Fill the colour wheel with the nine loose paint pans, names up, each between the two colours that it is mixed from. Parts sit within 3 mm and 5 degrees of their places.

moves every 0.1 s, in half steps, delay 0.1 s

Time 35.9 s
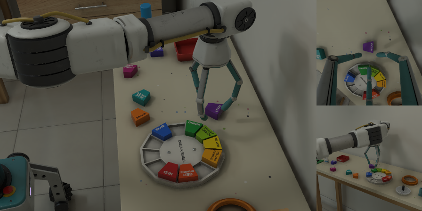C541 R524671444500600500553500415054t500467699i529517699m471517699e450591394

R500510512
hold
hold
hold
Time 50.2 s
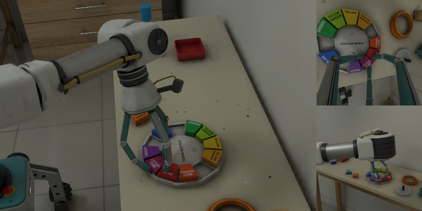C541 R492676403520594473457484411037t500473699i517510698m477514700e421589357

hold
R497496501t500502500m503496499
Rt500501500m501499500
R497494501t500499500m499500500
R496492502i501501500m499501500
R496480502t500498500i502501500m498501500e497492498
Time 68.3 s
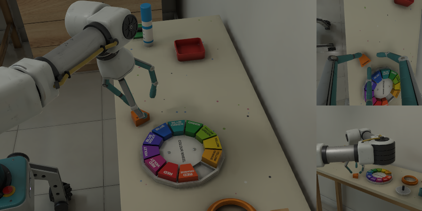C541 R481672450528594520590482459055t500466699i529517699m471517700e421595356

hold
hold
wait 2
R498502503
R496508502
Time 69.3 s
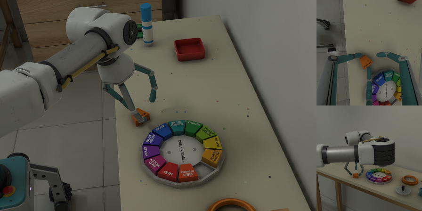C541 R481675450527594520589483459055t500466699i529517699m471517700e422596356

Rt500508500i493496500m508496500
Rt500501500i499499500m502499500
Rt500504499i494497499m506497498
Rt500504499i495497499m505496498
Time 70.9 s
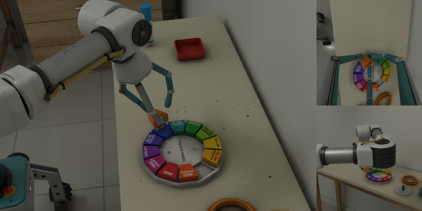C541 R495665432531594516588478459039t500472699i520512698m478514699e416595352

R594502374487502490500
R588510385489502491500
R571516407491500492500
R551518435
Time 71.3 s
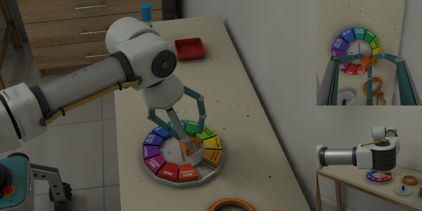C541 R512666410536593510587471460039t500472699i520512698m478514699e414596351

R527520465495500497500
R511520485m503495499
R501516498
R497510501
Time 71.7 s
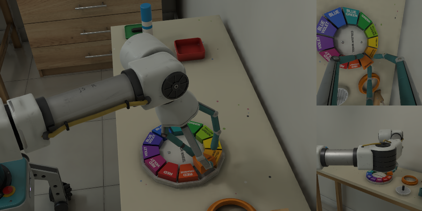C541 R518670403537593508587469461039t500472699i520512698m478514699e414597351

R496504502
hold
hold
hold
hold
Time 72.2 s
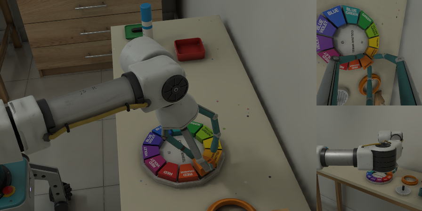C541 R518671403537593507587468461039t500472699i520512698m478514699e414598351

R499498502500504500500
R500500500500506500500
R500506500
R497508501
R495508504
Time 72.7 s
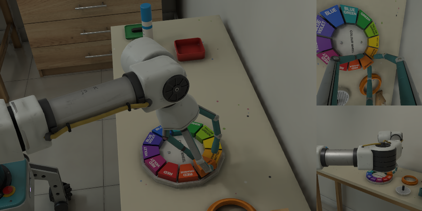C541 R518672403537593506586469459039t500472699i520512698m478514699e415598351

R493504508502500501500
R495504504507500504500
R500504500513500510500
R504506493520500514500e507504504
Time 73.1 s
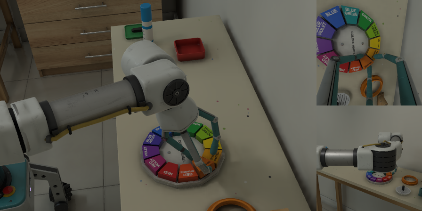C541 R517674404536593508586471458039t500472699i520512698m478514699e415598351

R505506491522500517500
R504502493518500513500
hold
hold
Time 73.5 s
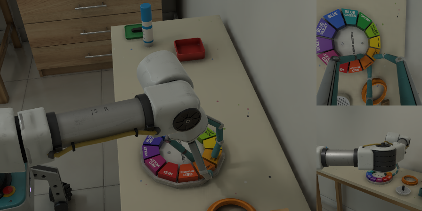C541 R518675403527594519588484455039t500472699i520512698m478514699e416599352

Rm502494499
hold
Rt500503499m502496499
Rt500501500m501499500
R497496501t500499500m500501500
R497494501t500499500i501501500m499501500
R499492502t500498500i502501500m498501500
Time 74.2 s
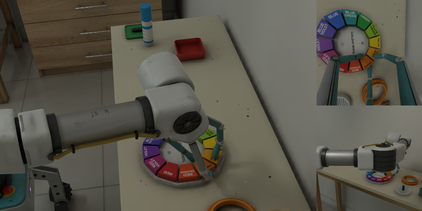C541 R518675403527594520588484455040t500471699i520512698m477515700e416599352

R499482502t500497500i503502500m497501500
R496470502t500495500i506504500m495502500
R491450504498500503500t500497500i506504501
R483432506496500507500t500499500m497500500
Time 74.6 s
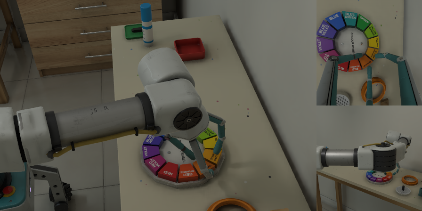C541 R518672403527594520588484455050t500467699i525515698m473517700e416599352

R472412509490500513500t500495500i507504501m494502500
R461402512486500517500t500489500i511506500m490505500
R452394516483500522500t500485500i514508500m486508500
R449394517481500526500t500483500i515508500m485509500e532448532
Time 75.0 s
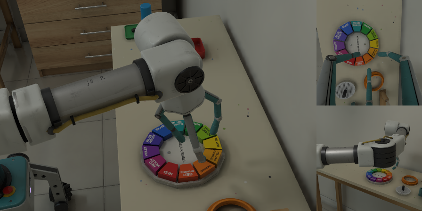C541 R513658404520597514589488456069t500458699i535521699m465520700e417595353

R449400517481500526500t500484500i515508500m486508500
R452410516482500524500
R460432514486502520500
R472452509489500515500m498501500
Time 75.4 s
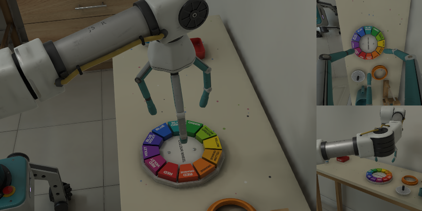C541 R503642406506600504590497457106t500440700i551530699m449529700e422586358

R484472505
hold
R495494502499500502500
hold
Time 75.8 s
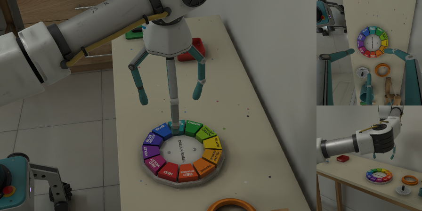C541 R500637406501600500590499457108t500440700i552530699m448530700e425583361

hold
hold
R499498502
hold
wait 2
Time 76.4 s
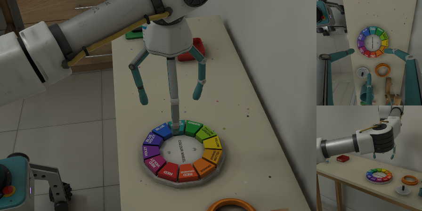C541 R501637406500600500590500457108t500440700i552530699m448530700e425583361

hold
hold
hold
hold
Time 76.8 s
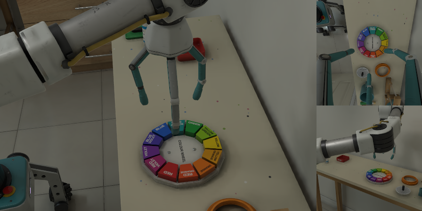C541 R501637406500600500590500457108t500440700i552530699m448530700e425583361

hold
hold
hold
hold
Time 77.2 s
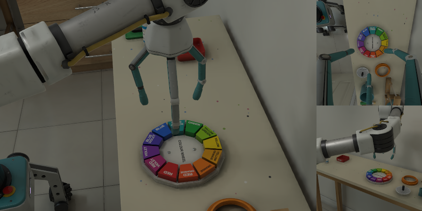C541 R501637406500600500590500457108t500440700i552530699m448530700e425583361

done
